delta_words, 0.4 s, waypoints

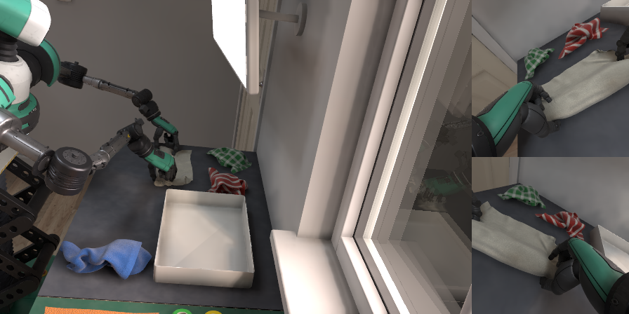R -149 793 1385, 1 98 22, 100 -3 8, 26, tips 15 19 124, 15 76 126, 6 44 73, -10 40 65, -21 39 59. L -167 794 1593, 2 98 -21, -100 1 -4, 25, tips 16 -20 124, 15 -76 125, 6 -43 73, -10 -40 65, -22 -39 59. Base. Camera 808, 6 44 90, 99 -13 0

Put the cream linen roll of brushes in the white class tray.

R down 2 close 14t500510499i501488499m500500498r500500498l501500498 L left 1 down 2 tipaway 0 close 14t500488498i501512498m500500498r500500499l501500498 B500501500
